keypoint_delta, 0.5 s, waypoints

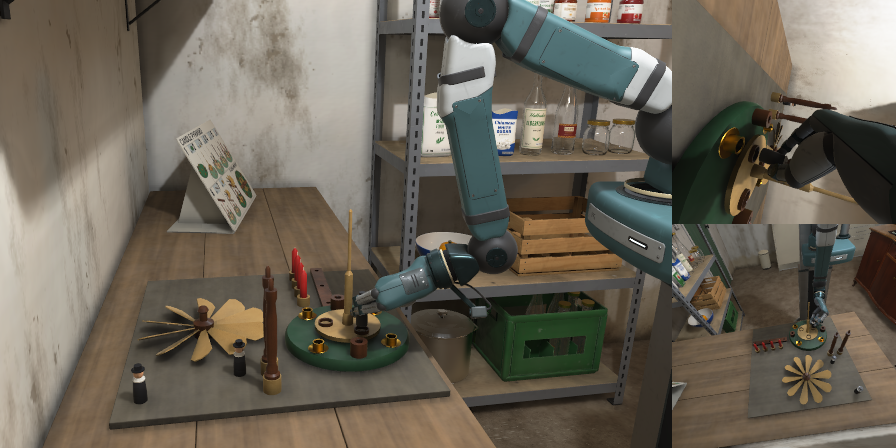R 52 431 927, -58 58 57, -74 -9 -67, 5, tips 16 32 124, 16 60 126, 6 44 70. Camera 521, 1 29 96, 100 -2 0

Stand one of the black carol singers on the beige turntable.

R502506499492492500500494506t501504499i501496499m500500500
